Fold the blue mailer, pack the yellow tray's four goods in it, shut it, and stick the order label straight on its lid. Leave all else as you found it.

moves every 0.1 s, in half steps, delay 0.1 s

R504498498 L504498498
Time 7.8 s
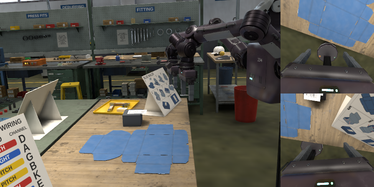C513 R548591685500600500486500599110e620503704 L552581569500600500486500599110e609502519

R504494498 L504496498
R503484500e494486495 L504486498e496488505
R501470498e492470497 L504472498e496474505
R502458497e494460495 L502460497e496464505
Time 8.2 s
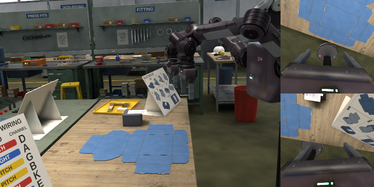C513 R548588685500600500486500599110e620500704 L552577569500600500486500599110e610499519

R504450498e495456494 L504450498e498460506
R504450498e495456494 L504450498e498458506
R504452498e494458495 L503454500e497460508
R503456500e494460495 L501458498e497462508
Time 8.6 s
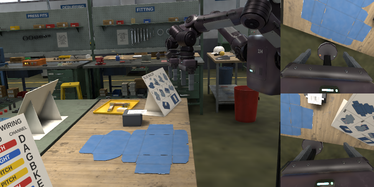C513 R548577685500600500486500599110e621490703 L553567568500600500486500599110e610489519

R501458498e494460495 L501460498e496462505
R502460497e492460497 L504460498e496462505
R504460498e492462497 L504462498e495462504
R504460498e492460497 L504460498e496462505
